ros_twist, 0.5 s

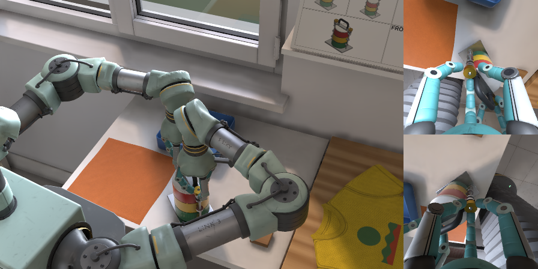R 415 -199 158, 0 0 -100, -99 16 0, 20, tips 0 -18 146, 16 10 146, -15 9 146. L 488 -104 159, 0 0 -100, 77 -64 0, 33, tips 0 24 147, 21 -13 147, -22 -13 146. Base. Camera -309 -677 1205, 60 38 -70, 50 -86 -4

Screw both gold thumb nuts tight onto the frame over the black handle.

right_twist: {linear: {x: 0.000, y: 0.000, z: 0.000}, angular: {x: 0.00, y: 0.00, z: 0.00}}
right_gripper: {position: 0.005}
right_thumb: {thumb_x: 0.000, thumb_y: 0.000, thumb_z: 0.000}
right_index: {index_x: 0.000, index_y: 0.000, index_z: 0.000}
right_middle: {middle_x: 0.000, middle_y: 0.000, middle_z: 0.000}
left_twist: {linear: {x: -0.001, y: 0.000, z: -0.001}, angular: {x: 0.00, y: 0.00, z: -0.16}}
left_gripper: {position: 0.018}
left_thumb: {thumb_x: 0.000, thumb_y: -0.018, thumb_z: 0.000}
left_index: {index_x: -0.012, index_y: 0.009, index_z: 0.000}
left_middle: {middle_x: 0.013, middle_y: 0.007, middle_z: 0.000}
cmd_vel: {linear: {x: 0.000, y: 0.000}, angular: {z: 0.000}}
